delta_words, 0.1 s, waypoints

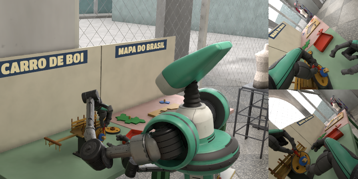R -67 710 1588, -78 -1 62, 61 -17 77, 53, tips 15 13 124, 24 80 126, 6 81 125, -10 40 66, -22 39 59. L -120 639 1626, -9 97 23, -57 14 -81, 2, tips 16 -38 124, 24 -52 125, 6 -57 125, -10 -42 56, -22 -42 51. Camera 817, 1 27 96, 100 -4 0

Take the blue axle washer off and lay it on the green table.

R right 1 open 1t500500500i500500500m500499500r500500500l500500500 L left 10 up 9 near 18 ccw 1 tipright 1 close 2t500482493i498507497m500510495r500499500l500500500
